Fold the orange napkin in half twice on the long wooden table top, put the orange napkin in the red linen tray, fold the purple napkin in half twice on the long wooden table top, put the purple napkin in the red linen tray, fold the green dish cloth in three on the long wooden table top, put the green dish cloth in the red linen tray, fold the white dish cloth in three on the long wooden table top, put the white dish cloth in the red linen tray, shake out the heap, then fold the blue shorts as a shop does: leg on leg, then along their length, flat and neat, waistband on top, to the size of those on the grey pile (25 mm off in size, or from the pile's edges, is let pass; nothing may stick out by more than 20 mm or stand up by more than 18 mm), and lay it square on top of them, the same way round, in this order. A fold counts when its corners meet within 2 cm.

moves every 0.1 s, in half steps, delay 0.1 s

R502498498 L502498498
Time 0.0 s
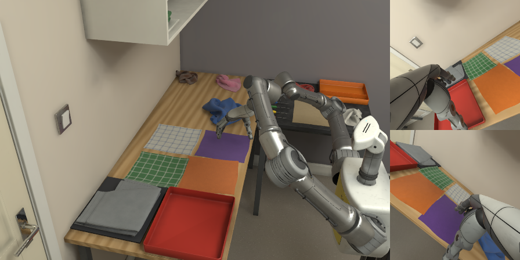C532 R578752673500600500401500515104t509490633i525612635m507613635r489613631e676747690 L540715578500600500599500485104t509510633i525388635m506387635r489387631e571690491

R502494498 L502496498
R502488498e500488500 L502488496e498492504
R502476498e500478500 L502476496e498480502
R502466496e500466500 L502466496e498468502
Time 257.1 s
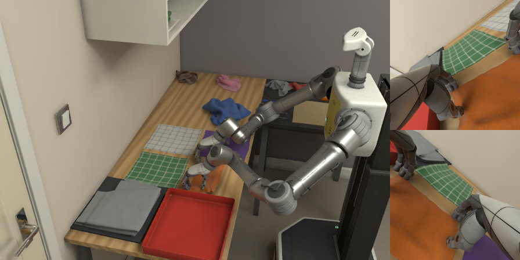C532 R513798646499600499401499515046t514520634i525582636m507582635r488583632e598762708 L501798598499600501599501485046t513480634i525418636m506418636r489417631e579748521

R504508502 L504506502500500502500
L504504502
hold
Rt500499501
Lt500501500
R504504502t500502501i500496500m500496500r500496500 Lt501495500i500504500m500504500r500503500
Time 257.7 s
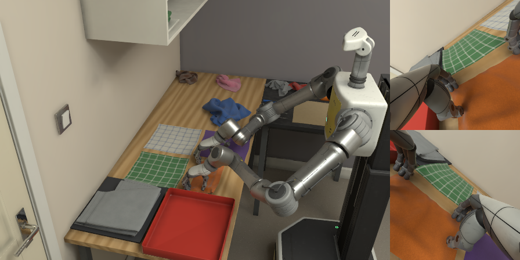C532 R513798646499600499401499515045t514520634i525582636m507582635r488583632e598762708 L501798598499600500599502485046t514480634i525418636m506418636r489417631e579748521

R506504500t501505500i500492500m500493500r500492500 L504504502t501494500i500506500m500506500r500505500
R508504500t501508500m500490500r500490500 L508504500i500506500
R508504500t501504500i500494500m500495500r500494500 L508504500t501495500i500505500m500505500r500505500
R508504500t501504500i500495500m500495500r500495500 L506504502t500499500i500502500m500501500r500505500
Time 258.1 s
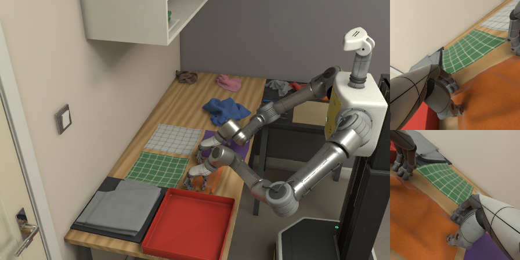C532 R514798645499600499401499515031t514526634i525574636m507573635r488573632e599763708 L502798597499600500599501485035t514475634i525425636m506424636r489423631e580748521

R510504500t501504500 L506504502t501489498i500507499m500504499r500508500
R510504500 L508504500t502478494i499513496m500507497r500507500
R510504500t500499500i500498499 L508504500t502474492i499515495m500508497
R508504500t500508498i499492498m500496499r500496500 Lt501486496i499508498m500506499r500504500
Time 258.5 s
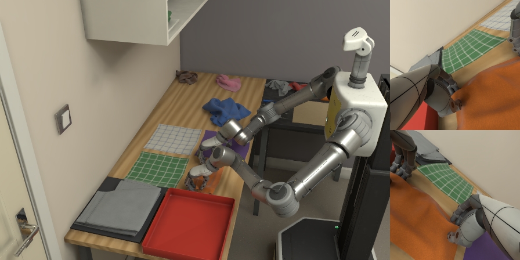C532 R516799645499600499401499516023t515531634i525570636m507570635r488570632e599764708 L503799597499600501599502485006t518456630i524437632m506431633r489431631e581749520

Rt501517495i499488496m500494498r500493500 Lt498500501i500500501m500502501r500503500
Rt501519495i499488497m500494498 Lt498506503i500498502r500504500
Rt500511497i500494498r500496500 Lt498507503r500504500
Rt499500500i500499500m500499500r500497500 Lt498506502m500500501
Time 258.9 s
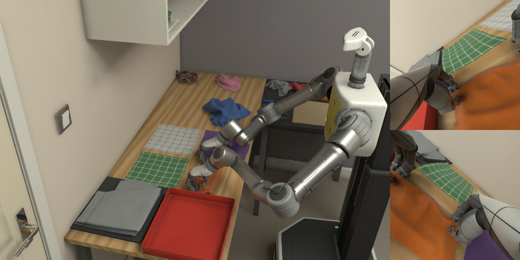C532 R516799645499600500401499516002t518544630i524560633m507564633r488563632e600764708 L503799597498600501599502485007t517459632i524438634m506434634r489436631e581749520

Rt498497501i500500501m500499501r500497500 Lt499505502i501498501r500503500
Rt498495502i500501501m500500501
Rt498494502r500498500 Lt499505501m500500501
Rt499496502i500501501m500500501r500498500 Lt499504501i500499501
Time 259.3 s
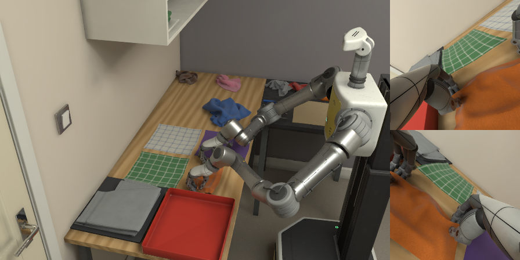C532 R516799645498600500401499516006t517540632i524561634m507563634r488560632e600764708 L503799597498600501599502485011t517462633i525436634m506434635r489438631e581749520

Rt499496501 Lr500501500
Rt499496501i500501501 Lt499503501
Rt500503500i500497500m500498500r500499500 L504502500t500496499i500502499m500502499
Rt501513496i499492497m500495498 Lt501487496i499508497m500504498
Rt502523491i498487494m500493497r500499500 Lt502478491i498513495m500507497
Rt502521491i498488495m499493497r500498500 Lt501480492m500506498
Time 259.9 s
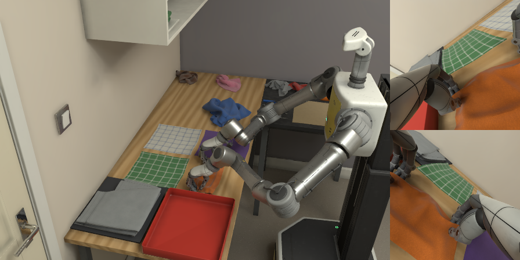C532 R516799645499600500401499516001t517542632i524558634m507561634r489558632e600764708 L503799597498600501599502485001t518456631i524441633m506437633r489439631e581749520

Rt502520491 Lt501483493i499510497r500501500
Rt501520491 Lt501483493m500504499
Rt502520491i499487495m500494498r500499499 Lt501482493i499512496m500505499r500502500
Rt502520491 Lt501481492m500506498r500502500
